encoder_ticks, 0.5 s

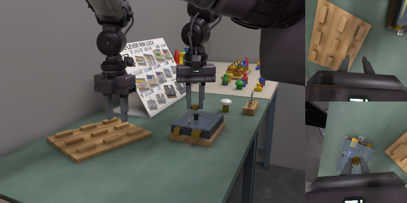R joints 115 -5 -113 105 -59 18 -118, 343 86 955, -1 0 -100, 67 74 0, 24. L joints 113 59 -123 109 -74 7 70, 446 298 943, 0 -1 -100, -93 -37 1, 39. Torso joints 747. Base. Camera -214 708 1208, 74 -61 -28, -64 -77 -2
3361,1987,765,3241,1377,2258,709,24,3339,2719,644,3291,1211,2128,2840,39,747,0,0,2048

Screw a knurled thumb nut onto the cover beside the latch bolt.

3333,1926,736,3178,1398,2248,657,0,3339,2718,644,3292,1211,2129,2841,39,747,0,0,2048
